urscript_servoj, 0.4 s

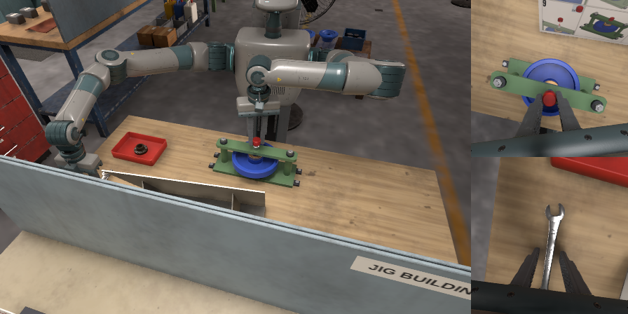R joints 108 52 -119 62 -73 83 8, 688 -553 13, -1 0 -100, 3 100 0, 44. L joints 112 16 -90 107 112 -90 -73, 490 -10 146, 0 1 -100, 28 -96 0, 29. Torso joints 571. Base. Camera 1251 54 813, -70 -13 -70, -17 99 -1
servoj([1.8799, 0.9034, -2.0695, 1.0810, -1.2816, 1.4458, 0.1459]) # right
rq_move(167) # right
servoj([1.9568, 0.2843, -1.5659, 1.8721, 1.9518, -1.5722, -1.2728]) # left
rq_move(197) # left
set_torso([0.571])
set_base([0.000, 0.000, 0.0000])

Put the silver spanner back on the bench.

servoj([1.9539, 0.8905, -2.0486, 1.0495, -1.2729, 1.5412, 0.1320]) # right
rq_move(78) # right
servoj([1.9310, 0.2886, -1.5770, 1.8853, 1.9308, -1.5557, -1.2681]) # left
rq_move(217) # left
set_base([0.000, 0.000, -0.0002])
